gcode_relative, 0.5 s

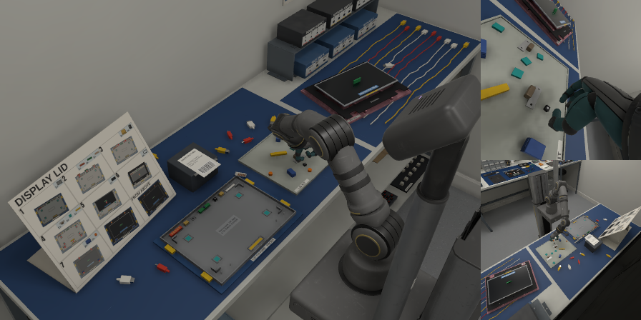R 430 -247 39, 0 0 -100, -35 -94 0, 8, tips 15 25 91, 15 54 92, 5 36 62. Base. Camera -202 814 1169, 48 -55 -68, -76 -65 0

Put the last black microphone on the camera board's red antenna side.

G91 G1 X0.2 Y0.4 Z-3.5
